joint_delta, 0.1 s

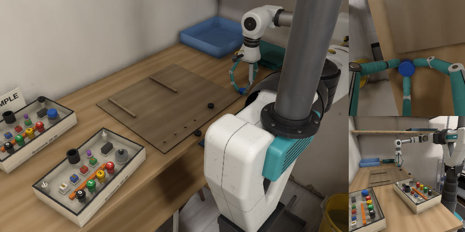R joints 88 97 -92 100 -91 83 -138, 376 -543 15, -1 0 -100, 78 -63 0, 28, tips 0 -20 199, 17 10 200, -19 11 200. Torso joints 318. Base. Camera -127 376 711, 54 -55 -64, -71 -70 0

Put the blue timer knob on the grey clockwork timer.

R503497505500501507503484t500508497i489493496m511494496
